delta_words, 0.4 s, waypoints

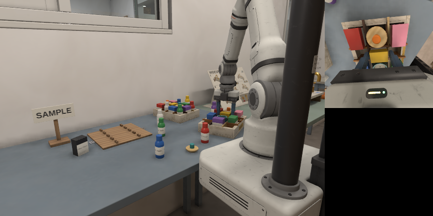R 306 301 989, 0 100 0, 83 0 -56, 59. Base. Camera 368, -1 25 97, 100 3 0

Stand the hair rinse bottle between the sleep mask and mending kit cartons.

R left 1 up 23 near 1 tipaway 0 close 22 B500500500
